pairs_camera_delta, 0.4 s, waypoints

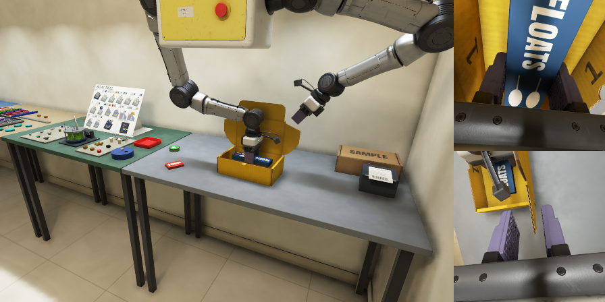R 284 -132 1039, -55 62 56, 47 -32 82, 30. L 107 30 1117, -2 93 37, -47 32 -82, 49. Base. Camera 503, 2 -93 -37

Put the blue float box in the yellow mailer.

R: position x=+0 y=+0 z=+0 | L: position x=+5 y=+36 z=+28 rotation rx=-0.2 ry=+0.2 rz=-0.4 grip=-1 | base forward=+0 left=+0 turn_left=+0.0
